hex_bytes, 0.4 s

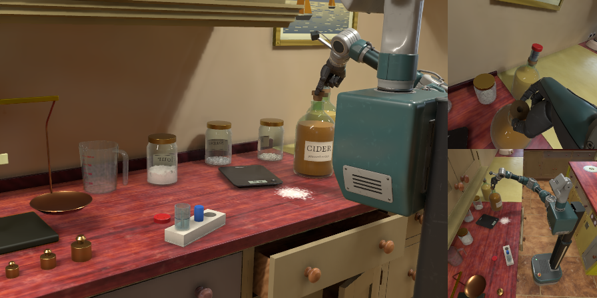R 336 234 1812, -38 92 14, 35 0 94, 24, tips 15 20 124, 15 72 125, 6 45 63, -10 43 56, -22 42 51. Base. Camera 1452, 1 24 97, 100 -3 0

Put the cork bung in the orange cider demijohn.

7E17FD850800800800E95800800800800800800800800800800800800800800800800800800
